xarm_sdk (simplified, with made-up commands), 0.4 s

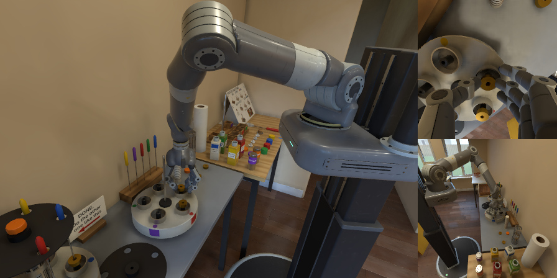R 499 -96 103, 0 1 -100, -95 -32 0, 25, tips 0 -24 175, 30 31 178, 0 24 178, -30 32 178. Base. Camera 369 643 677, 3 -90 -44, -100 -6 5
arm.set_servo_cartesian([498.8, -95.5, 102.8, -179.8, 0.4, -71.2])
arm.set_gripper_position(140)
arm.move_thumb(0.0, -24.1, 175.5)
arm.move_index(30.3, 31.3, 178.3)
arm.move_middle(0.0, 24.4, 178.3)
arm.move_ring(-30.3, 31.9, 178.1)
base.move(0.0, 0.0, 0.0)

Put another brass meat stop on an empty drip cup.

arm.set_servo_cartesian([499.0, -95.3, 102.7, -179.8, 0.4, -71.2])
arm.set_gripper_position(170)
arm.move_thumb(0.0, -27.5, 175.6)
arm.move_index(30.3, 34.9, 178.3)
arm.move_middle(0.0, 27.7, 178.6)
arm.move_ring(-30.3, 35.4, 178.1)
